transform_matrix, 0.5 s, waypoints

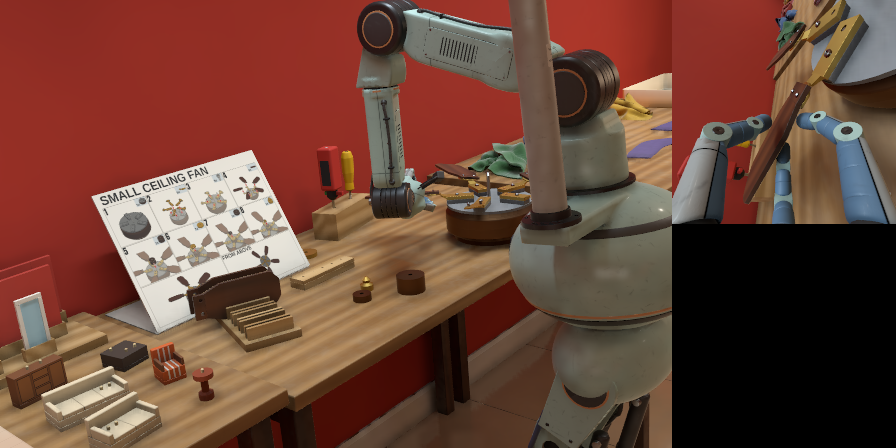R 489 -163 119, 46 -86 -23, -10 21 -97, 34, tips 0 -24 146, 23 12 147, -23 12 147. Base. Camera -666 1270 617, 68 -68 -29, -73 -68 -11
matrix: -0.883 -0.102 0.458 0.489 -0.469 0.206 -0.858 -0.163 -0.007 -0.973 -0.230 0.119; gripper: 0.034; thumb: 0.000 -0.024 0.146; index: 0.023 0.012 0.147; middle: -0.023 0.012 0.147
base: 0.000 0.000 0.000

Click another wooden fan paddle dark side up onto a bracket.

matrix: -0.883 -0.120 0.454 0.478 -0.470 0.237 -0.851 -0.148 -0.006 -0.964 -0.265 0.125; gripper: 0.024; thumb: 0.000 -0.022 0.146; index: 0.019 0.011 0.147; middle: -0.019 0.011 0.147
